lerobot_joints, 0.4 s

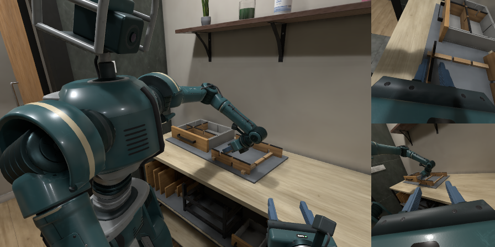R joints 29 13 -21 80 -70 78 -76, 473 1 1049, -11 99 1, 99 11 0, 60. L joints 71 71 -104 90 75 -110 -7, 263 521 918, -68 41 -61, 52 86 1, 28. Torso joints 475. Base. Camera 390 -449 1411, -32 89 -34, 95 32 -5
{"right_j1.pos": 29.1, "right_j2.pos": 13.3, "right_j3.pos": -21.3, "right_j4.pos": 80.5, "right_j5.pos": -70.4, "right_j6.pos": 78.1, "right_j7.pos": -76.5, "right_grip.pos": 55, "left_j1.pos": 70.8, "left_j2.pos": 70.6, "left_j3.pos": -104.0, "left_j4.pos": 90.4, "left_j5.pos": 75.1, "left_j6.pos": -110.0, "left_j7.pos": -7.4, "left_grip.pos": 26, "t1.pos": 475.5, "forward.pos": 0.0, "left.pos": 0.0, "turn_left.pos": 0.0}

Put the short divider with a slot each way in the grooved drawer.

{"right_j1.pos": 29.1, "right_j2.pos": 13.3, "right_j3.pos": -21.3, "right_j4.pos": 80.4, "right_j5.pos": -70.4, "right_j6.pos": 78.1, "right_j7.pos": -76.5, "right_grip.pos": 55, "left_j1.pos": 70.2, "left_j2.pos": 70.3, "left_j3.pos": -104.0, "left_j4.pos": 90.1, "left_j5.pos": 75.0, "left_j6.pos": -109.4, "left_j7.pos": -7.4, "left_grip.pos": 26, "t1.pos": 475.4, "forward.pos": -0.2, "left.pos": 0.1, "turn_left.pos": 0.0}
